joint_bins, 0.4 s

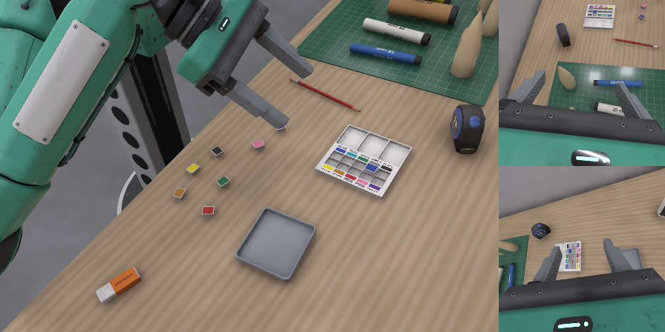R joints 54 56 -25 134 -117 92 56, 539 -261 243, 71 23 -66, 10 -97 -23, 66. L joints 52 53 -27 103 104 -85 126, 590 262 200, 18 -73 -66, -97 -2 -23, 110. Torso joints 565. Camera 748 -601 561, -43 51 -74, 83 55 -10

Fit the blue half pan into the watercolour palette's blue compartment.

152 81 74 96 106 160 142 108 127 128 128 129 128 128 128 255 129
